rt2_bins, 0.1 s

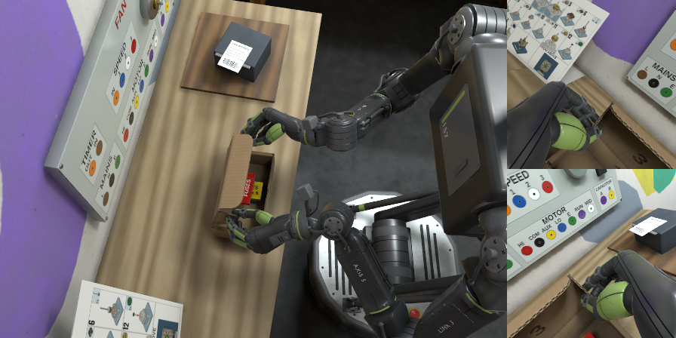R 488 -101 932, 77 37 -51, 44 -90 1, 0, tips 17 40 124, 23 57 127, 4 54 124, -12 50 121, -28 51 110. L 506 85 935, 69 -54 -48, -62 -79 -1, 2, tips 17 -40 124, 20 -59 126, 3 -56 125, -13 -48 121, -28 -51 109. Base. Camera 461 416 1973, 1 -39 -92, -100 -3 1

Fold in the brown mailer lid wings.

0 128 128 127 129 127 125 254 128 128 128 128 128 128 128 128 128 128 128 128 128 128 128 128 129 128 127 128 130 255 128 128 128 128 128 128 128 128 128 128 128 128 128 128 128 128 128 128
